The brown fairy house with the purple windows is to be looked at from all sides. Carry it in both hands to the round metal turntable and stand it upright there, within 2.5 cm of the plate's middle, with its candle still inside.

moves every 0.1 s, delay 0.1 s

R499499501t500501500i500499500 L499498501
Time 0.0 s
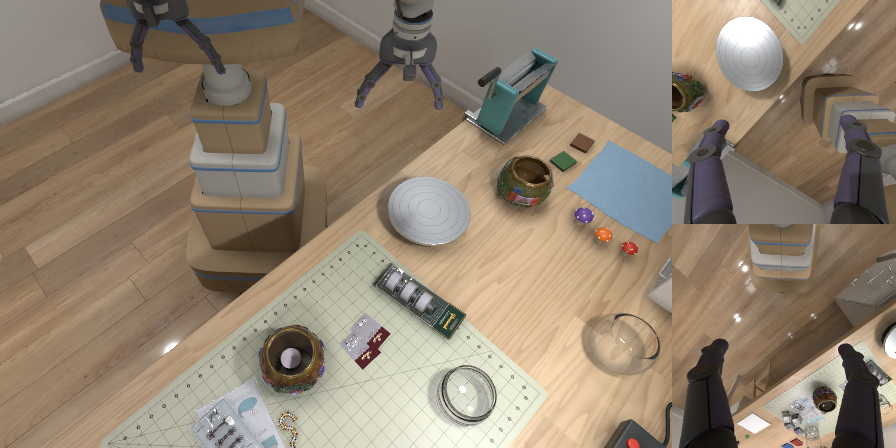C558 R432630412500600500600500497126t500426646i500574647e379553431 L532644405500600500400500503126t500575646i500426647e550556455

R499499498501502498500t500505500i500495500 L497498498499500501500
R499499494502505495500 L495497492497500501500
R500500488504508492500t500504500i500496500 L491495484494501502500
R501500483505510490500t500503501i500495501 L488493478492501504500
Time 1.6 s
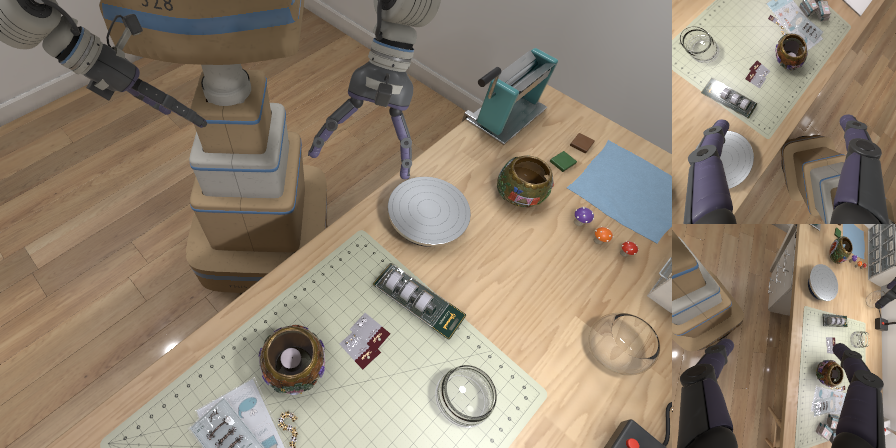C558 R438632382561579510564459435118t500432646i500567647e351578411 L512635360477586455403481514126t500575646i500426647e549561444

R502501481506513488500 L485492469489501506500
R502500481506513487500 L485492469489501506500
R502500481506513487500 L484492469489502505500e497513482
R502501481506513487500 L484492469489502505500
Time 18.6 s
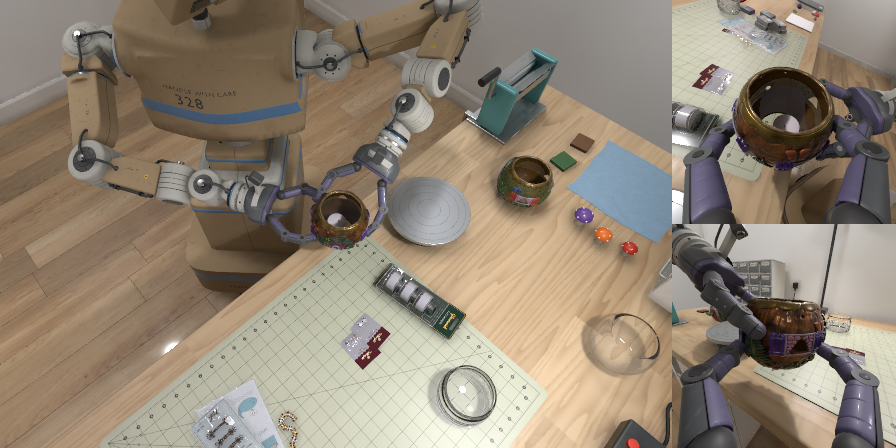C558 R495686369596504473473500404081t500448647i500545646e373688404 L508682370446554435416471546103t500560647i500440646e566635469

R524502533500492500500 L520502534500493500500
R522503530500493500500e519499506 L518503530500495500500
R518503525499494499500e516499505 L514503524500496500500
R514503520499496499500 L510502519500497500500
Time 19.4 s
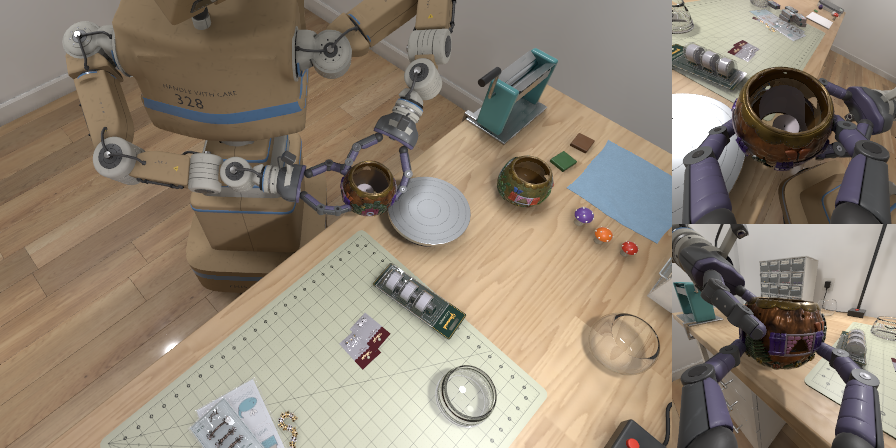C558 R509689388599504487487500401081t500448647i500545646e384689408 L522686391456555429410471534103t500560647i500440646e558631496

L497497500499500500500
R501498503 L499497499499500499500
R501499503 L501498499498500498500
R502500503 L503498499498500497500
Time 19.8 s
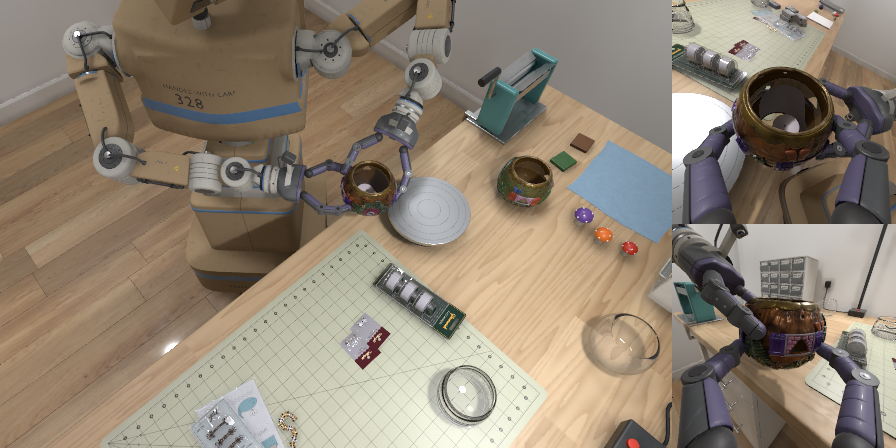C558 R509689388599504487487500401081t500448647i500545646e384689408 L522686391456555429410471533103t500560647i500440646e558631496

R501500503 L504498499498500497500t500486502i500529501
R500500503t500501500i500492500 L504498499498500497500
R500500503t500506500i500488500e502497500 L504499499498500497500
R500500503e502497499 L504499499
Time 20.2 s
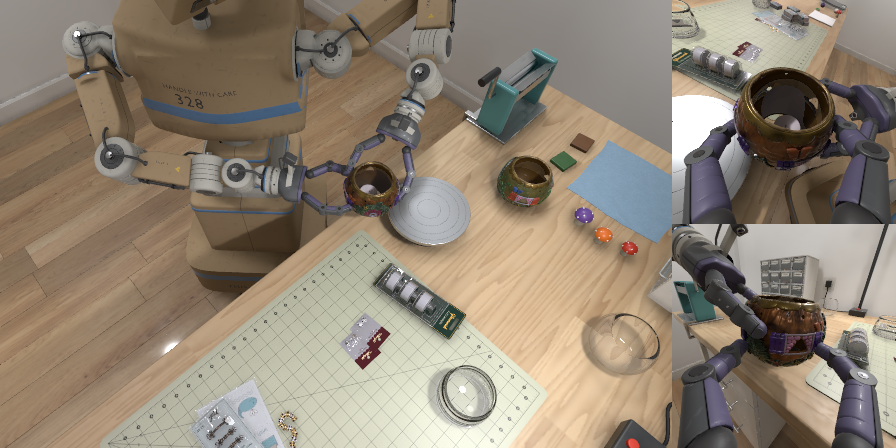C558 R509690388599504487487500401077t500449647i500543646e384690408 L524686390458555428409476534103t500562647i500442647e558631497

R500501502i500489499e502499500 L504499499499500498500
R500501502t500502500i500489499 L503499499
R500500503i500491499 L503499499
L502499500
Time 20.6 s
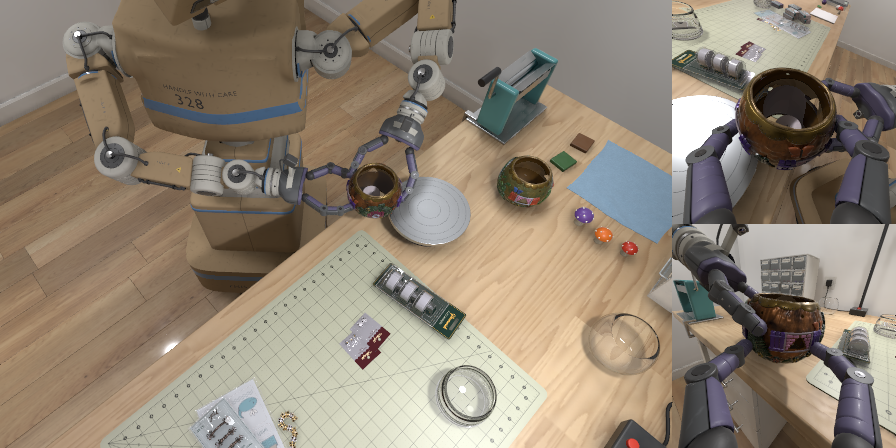C558 R509691388599504487487500401067t500455647i500538646e384689408 L526687390459556428409478535103t500563647i500443647e558632496

R500500502 L502499500
Lt500482502i500525500
hold
hold
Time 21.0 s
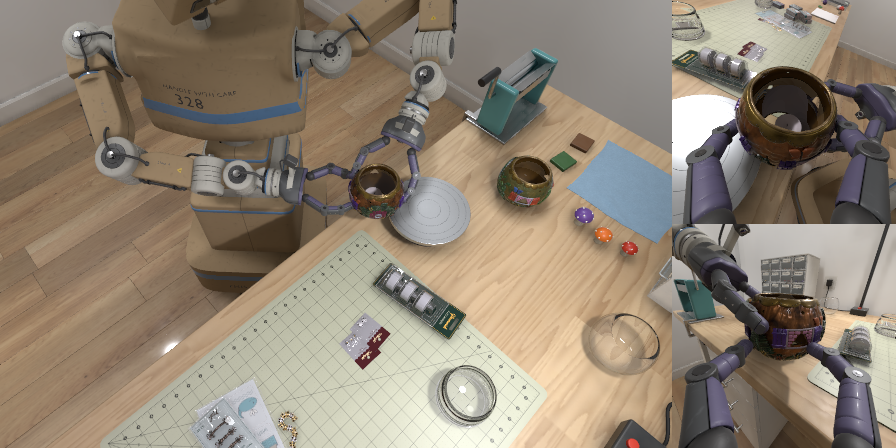C558 R510692388599504487487500401063t500455647i500534646e384690408 L527688390459555427409479535103t500563647i500443647e558632496

hold
hold
R499498501
hold
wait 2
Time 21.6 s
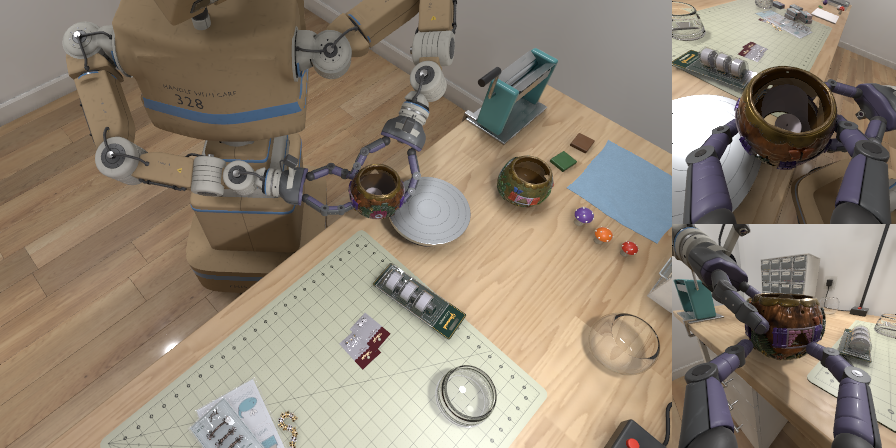C558 R510692388599504487487500401063t500455647i500534646e384690408 L527688390459555427409479535103t500563647i500443647e558632496

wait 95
R494498502t500498500i500499500 L501499501
R489497503t500489501i500513503e491506499 L503499501
R485497502t500478501i500530503e488510500 L506500500500498500500
R484497503t500476500i500534501 L509500500500495500500
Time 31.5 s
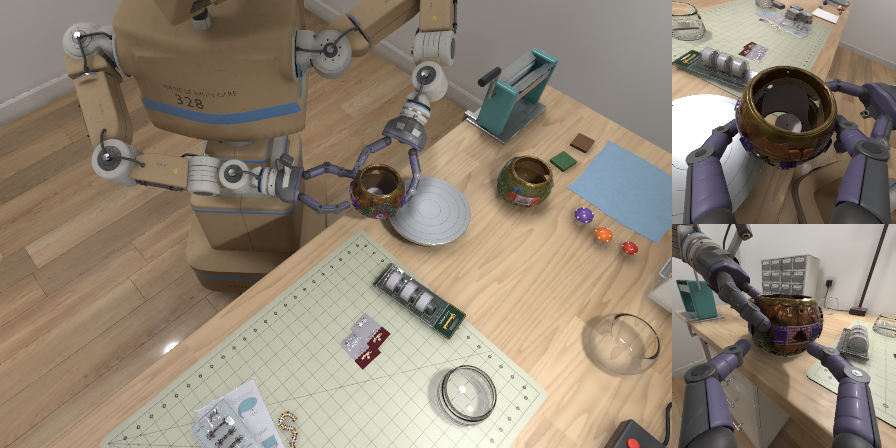C558 R507691389599504487487500401074t500449647i500539648e382691408 L528688390459555427409479535103t500563647i500443647e558632496

R483497503t500482499i500529498 L514500500500492500500
R483497503t500491498 L517500500500491500500
R484496503t500496499i500508498 L520499500501489499500
R485496502t500498499 L523499500501488498500
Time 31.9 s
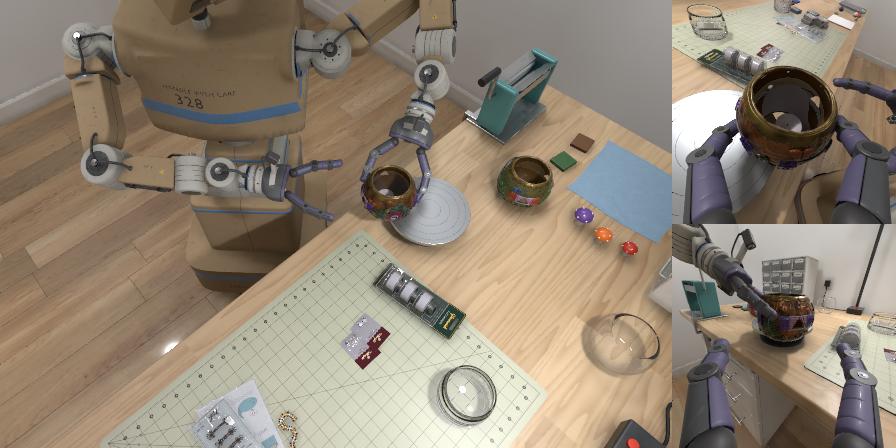C558 R499691390599504487487500401126t500426647i500573647e375694407 L534688389468555423405479524103t500563646i500444647e557632498

R487497502 L524499499501488499500
R490498503 L524499499500488499500
R495498502t500501500 L521500499500490500500
Rt500501500 L519499499500492500500
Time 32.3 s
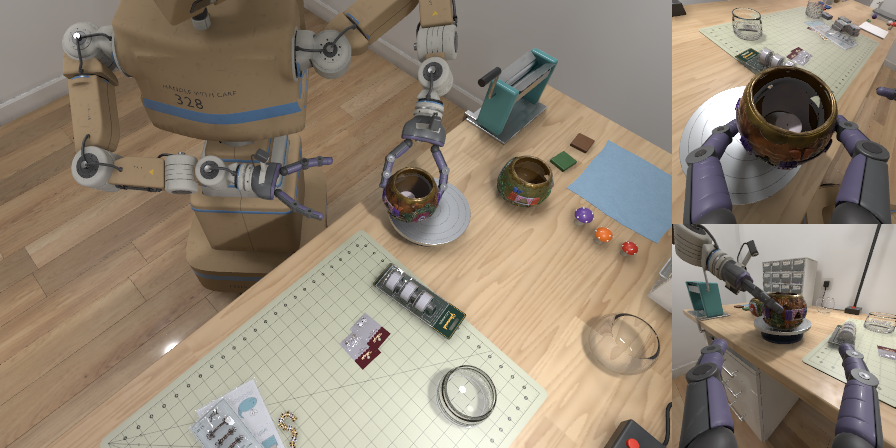C558 R495690390599504487487500401126t500425646i500574647e370695407 L545688389483556419402480507103t500563646i500444647e555630500

L515499499500494500500
L511499500500495500500
L507499500
L504499500500498500500
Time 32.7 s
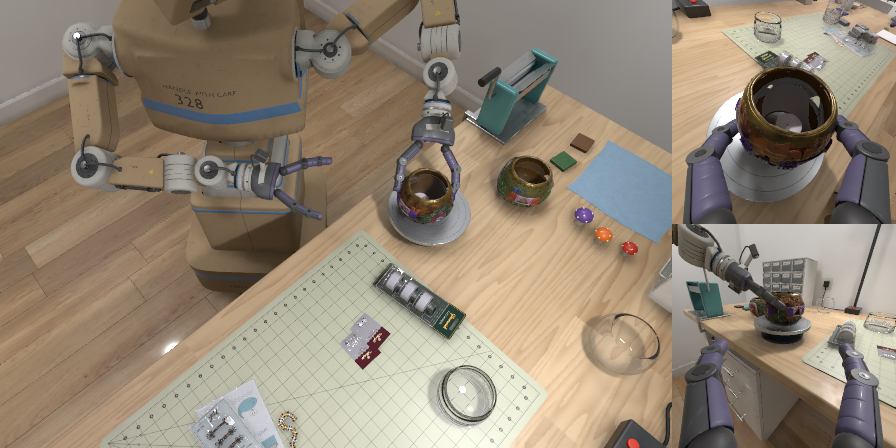C558 R495690390599504487487500401126t500426646i500574647e370695406 L551688388489556418402480499103t500563647i500444647e555630500

L502499501
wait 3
Lt500491501i500512501
L499498501t500501500i500500501
Lt500502500i500498500
L499497501t500504500i500496500
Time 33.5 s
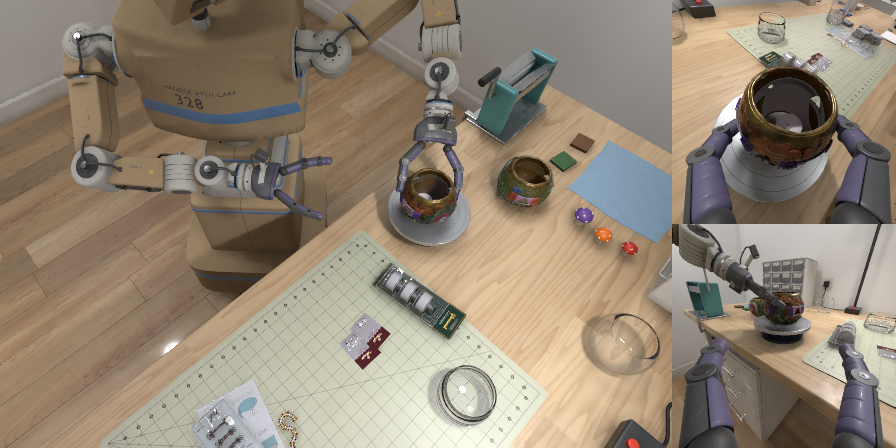C558 R495690390599504487487500401126t500426646i500574647e370695406 L553688388490556417402480498106t500565646i500442647e555630500

L499496501t500508500i500488500
L499494500t500509500i500484500
L501488500
L503482500t500502500i500495499
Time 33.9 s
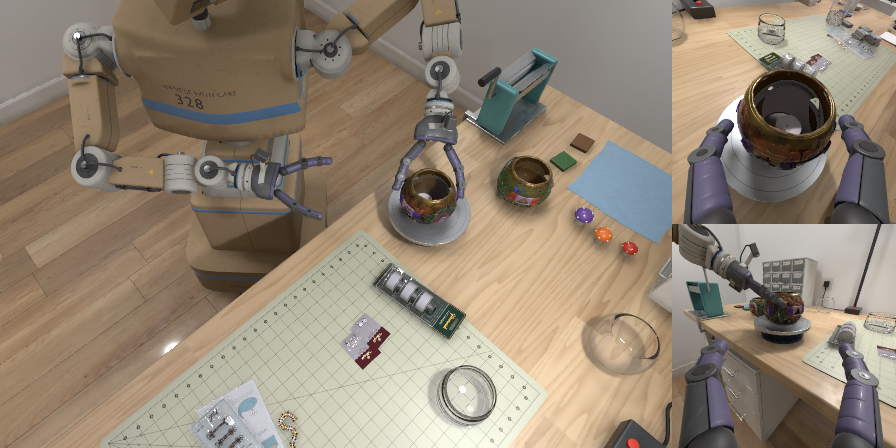C558 R495690390599504487487500401126t500426646i500574647e370695406 L553687388490556418402480498126t500574646i500428647e555630500

L504475499e499499502
L504470499t500499500e502506502
L505468499e504507501
L505469499e501501498
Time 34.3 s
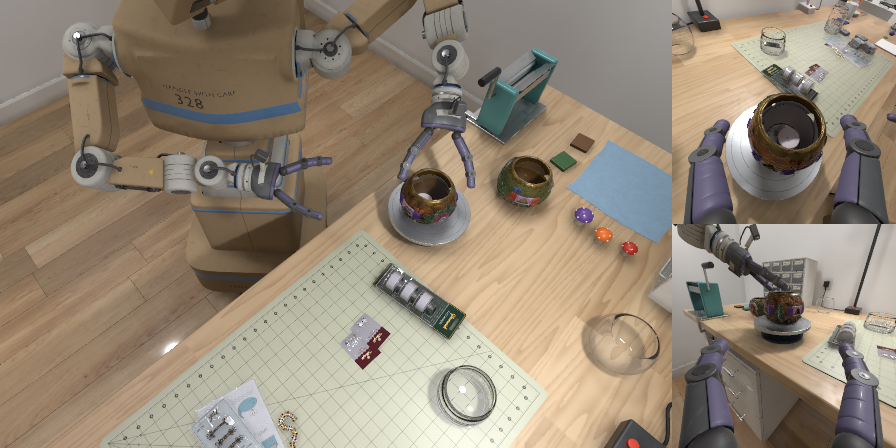C558 R495690390599504487487500401126t500426646i500574647e370695406 L555677387490556417402480498126t500575646i500426647e554630501

L504476499e500498496
L502484500e502500496
L500490500e503501497
Le502500497
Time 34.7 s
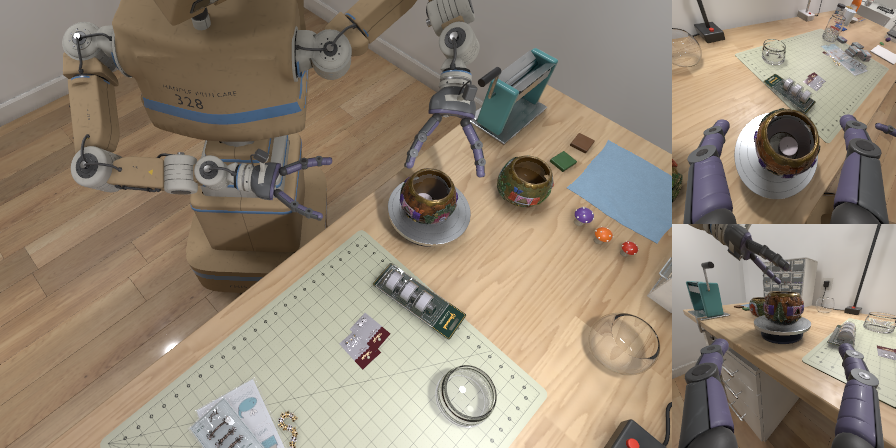C558 R495690390599504487487500401126t500426646i500574647e370695406 L557667386490556418402480498126t500575646i500426647e554630501

L499498501
hold
hold
hold
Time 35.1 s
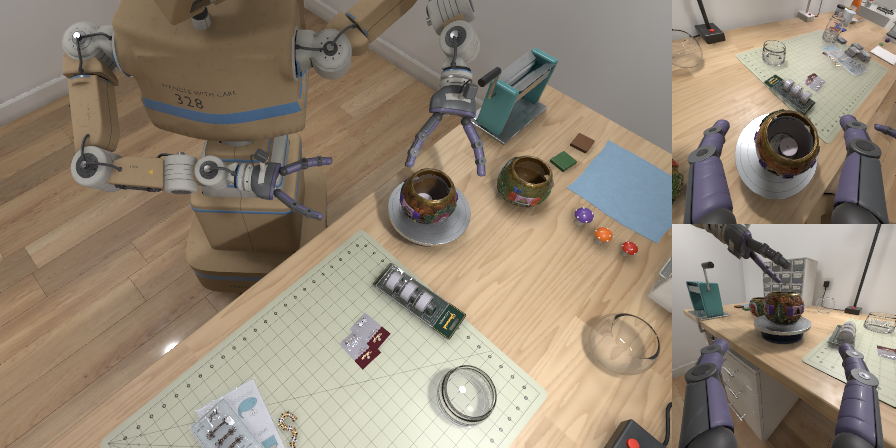C558 R495690390599504487487500401126t500426646i500574647e370695407 L557667386490556417402480498126t500575646i500426647e554630501

hold
hold
hold
hold
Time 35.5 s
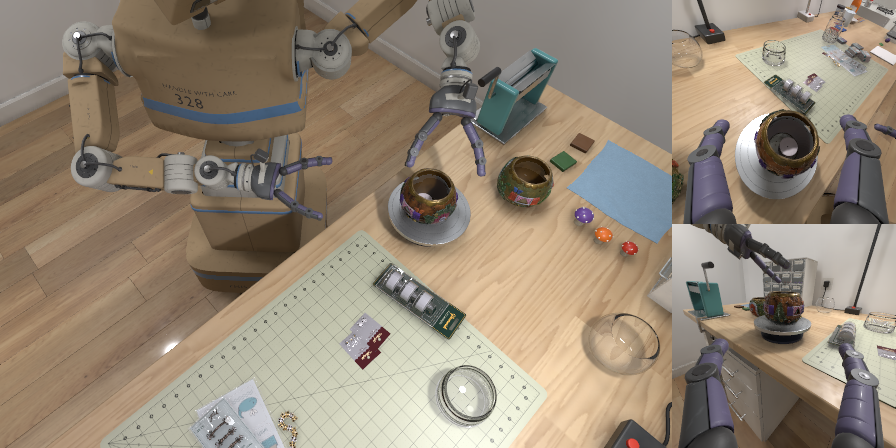C558 R495690390599504487487500401126t500426646i500574647e370695407 L557667386490556417402480498126t500575646i500426647e554630501

done
